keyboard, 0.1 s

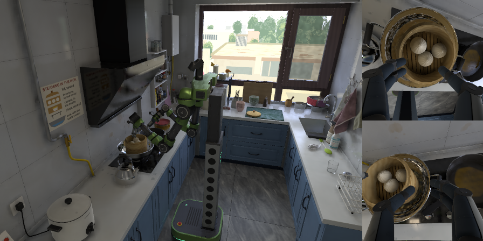R -315 940 2139, -64 76 11, 26 8 96, 30, tips 0 -24 146, 12 23 146, -12 23 146. L -407 940 1973, -17 96 23, 17 -21 96, 65, tips 0 41 145, 12 -41 146, -12 -41 147. Base. Camera 1437, 0 38 92, 100 0 0

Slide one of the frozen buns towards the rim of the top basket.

R> d2 w2 i1 x1 L> d1 f4 w9 k3 l3
